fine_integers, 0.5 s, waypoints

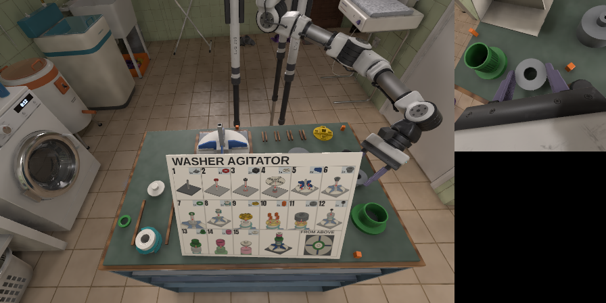R 880 203 61, 36 -61 -71, -86 -51 0, 57. Base. Camera 1216 -167 627, -62 -5 -78, 0 100 -7
87999,20320,6087,22597,-12875,9368,5662,0,0,0

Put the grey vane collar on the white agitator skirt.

82589,5171,18775,23897,-11035,9904,4669,-3,-1,0
